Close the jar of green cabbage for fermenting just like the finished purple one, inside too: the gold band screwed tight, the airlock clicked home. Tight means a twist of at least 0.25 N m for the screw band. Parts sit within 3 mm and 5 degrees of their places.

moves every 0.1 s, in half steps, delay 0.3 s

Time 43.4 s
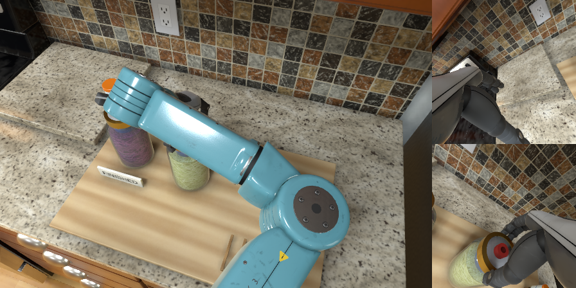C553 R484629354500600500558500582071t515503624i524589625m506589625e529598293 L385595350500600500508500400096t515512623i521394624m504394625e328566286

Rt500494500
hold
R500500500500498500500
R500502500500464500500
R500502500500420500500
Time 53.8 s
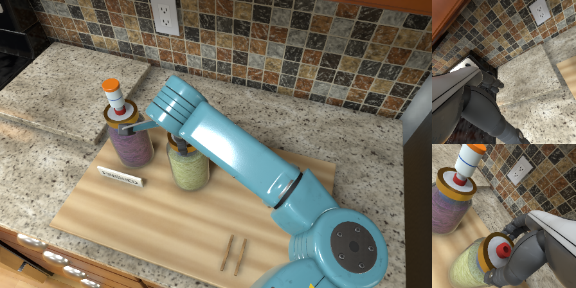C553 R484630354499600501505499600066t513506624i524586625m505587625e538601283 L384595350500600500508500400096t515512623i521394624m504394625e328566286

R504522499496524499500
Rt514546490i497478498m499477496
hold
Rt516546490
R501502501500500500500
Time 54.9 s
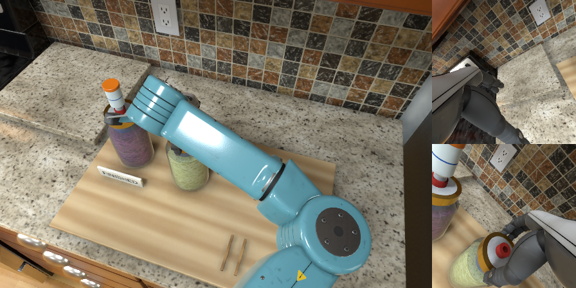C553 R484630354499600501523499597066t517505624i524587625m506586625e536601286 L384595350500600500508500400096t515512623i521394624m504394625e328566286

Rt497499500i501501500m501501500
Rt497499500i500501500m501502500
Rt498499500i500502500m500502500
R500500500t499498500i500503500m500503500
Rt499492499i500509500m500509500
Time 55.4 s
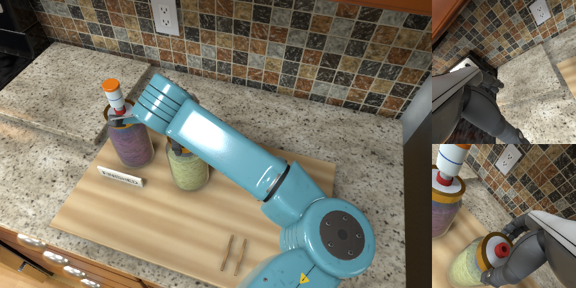C553 R484630354500600500520500598071t517503624i524589625m506588625e536601286 L384595350500600500508500400096t515512623i521394624m504394625e328566286

Ri500510500m501510500
Rt500495500i499505500m501506500
Rt500499501i499500500m500501500
R500496500t500501501m500499500
R500486500t500502500
R504468499t500505500i500496500m500495500
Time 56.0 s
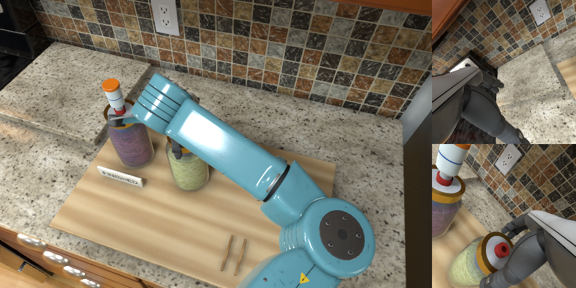C553 R484630354500600500520500598089t515495624i524599625m506598625e535601286 L384595350500600500508500400096t515512623i521394624m504394625e328566286

R509450497t500505500i500495500m500495500
R534462486500496500500t500505500i500491500m500495500
R567496471500490500500t500505500i500495500m500494500
R593524461500486500500t500510500i500492500m500490500
R601530458500486500500t500505500i500496500m500495500
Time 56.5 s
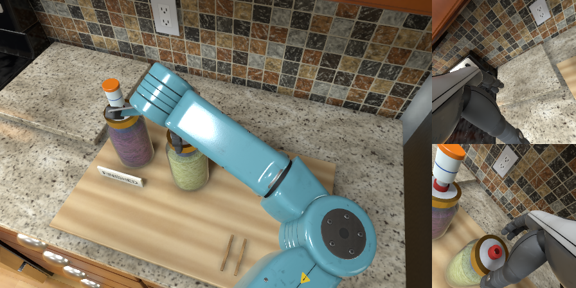C553 R485622353500600500519500598078t515500624i524593626m506593625e537598285 L384595350500600500508500400096t515512623i521394624m504394625e328566286

R601530458499486501500t500504500i500496500m500495500
R600530459499486501500t499500500i500501500m501500500
R601530458500486500500t500511500i500495500m500494500
R601530458500486500500t500502500i500498500m500498500
R597530459500486500500t500507500i500496500m500496500
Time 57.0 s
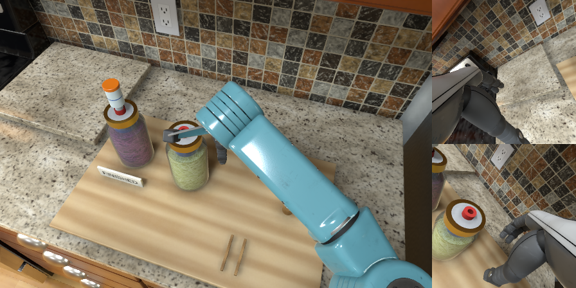C553 R507627344500600500509500600062t516508624i524585626m506585625e549600265 L385595350500600500508500400096t515512623i521394624m504394625e328566286

R591528462500488500500t500498500i501500500m500501500
R580524467500490500500
R561518474500492500500i500501500e502498462
R537512484
R514504495500498500500
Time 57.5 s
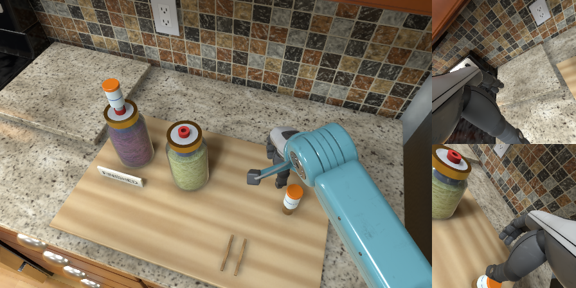C553 R533635334500600500496500600052t515514625i524582626m507581625e555596241 L384595350500600500508500400096t515512623i521394624m504394625e328566286

hold
hold
hold
R500518500t500503500i500497500m500497500
R500538500t500505500i500495500m500495500
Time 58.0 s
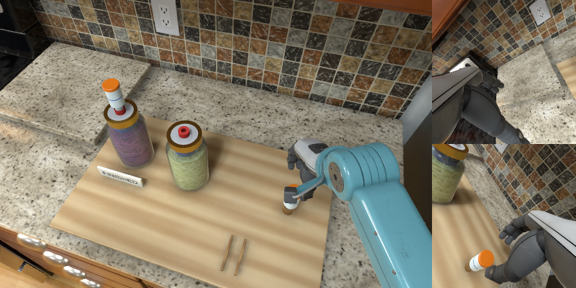C553 R542637330500600500492500600055t515512625i524582626m506582625e555596235 L384595350500600500508500400096t515512623i521394624m504394625e328566286

R501552501i500495500m500495500
R500554500t500501500i500499500m500499500
R500556500t500510498i500495499m500495499
R501554499t500501500i500498500m500498500
R500544500t500507499i500495499m500496499
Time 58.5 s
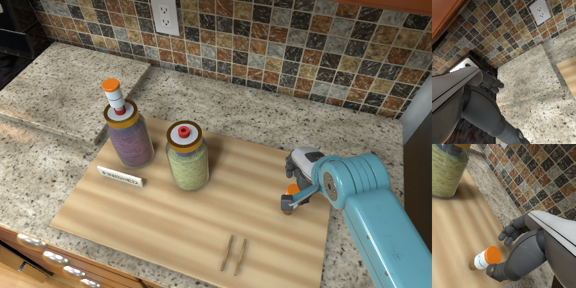C553 R542646331500600500492500600047t515516625i524578626m506577625e555596235 L384595350500600500508500400096t515512623i521394624m504394625e328566285

R500532500t500497500i500501500m500501500
R500516500t500498500i500501500
Rm500502501
R500500500
R500500500499500499500t500502500i500498500m500498500
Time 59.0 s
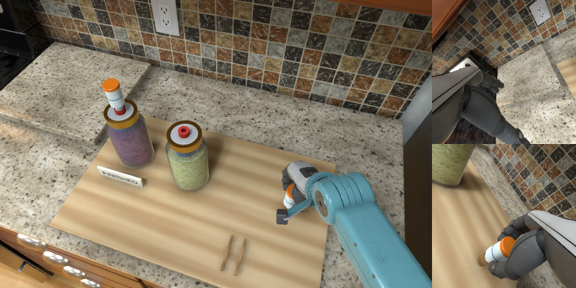C553 R542657330500600500492500600039t515520624i524575625m506575625e555596236 L385595350500600500508500400096t515512623i521394624m504394625e328566285

Rt500505500i500496500m500495500
Ri500496500m500495500
Rt500504500i500496500m500495500
Rt500503500i500496500m500495500
Rt500503500i500496500m500495500
Rt500503500i500496500m500495500
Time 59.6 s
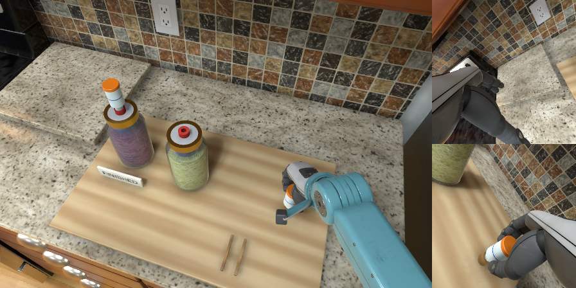C553 R542657330500600499492501600035t515522624i524572625m506572625e555596236 L384595350500600500508500400096t515512623i521394624m504394625e328566285

Rt500499500i500496500m500499500
Rt500506499i500498500m500497499
Rt502522494i499491498m499490496
Rt504536486i498484494m499483492
Rt503528490i498487495m499486494
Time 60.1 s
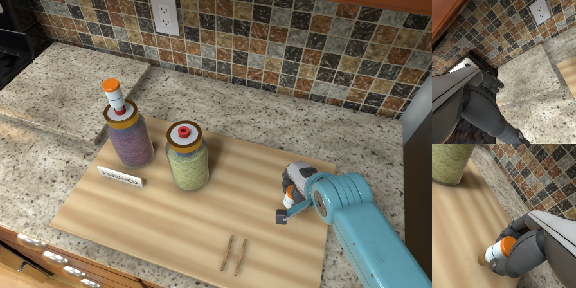C553 R542657330500600500492501600028t515524624i524567625m506567626e555596236 L384595350500600500508500400096t515512623i521394624m504394625e328566285

Rt502528490i498485495m500485494
hold
hold
hold
R500480500
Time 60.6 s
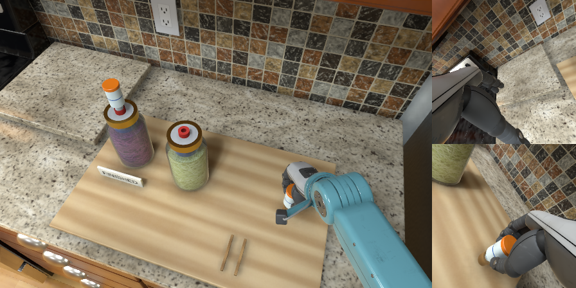C553 R542657330500600499492501600023t516528624i524567625m506565625e555596236 L384595350500600500508500400096t515512623i521394624m504394625e328566285

R497458503
R484442518500496500500
R470436538500492500500
R454436559500490500500
R441440568500488500500
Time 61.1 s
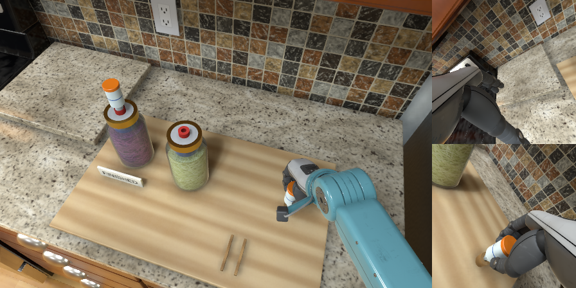C553 R542653331501600500492500600023t515527624i525566625m507565625e555596236 L385595350500600500508500400096t515512623i521394624m504394625e328566286

R432442571500486500500
R430442565500486500500
R424440557500486500500
R419438548501484501500
R412438535503484500500e469488572
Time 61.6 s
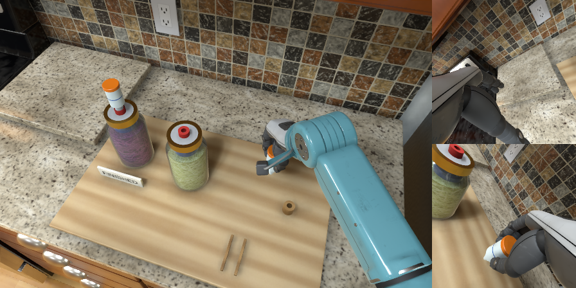C553 R527635347500600499481501598023t515527624i525566625m507565625e552600258 L385595350500600500508500400096t515512623i521394624m504394625e328566286

R409440521501486499500e471478559
R405442505500486500500t504528490e469480555
R404444495500486500500e469484549
R410448493500486500500e470482543
R420456491500488500500
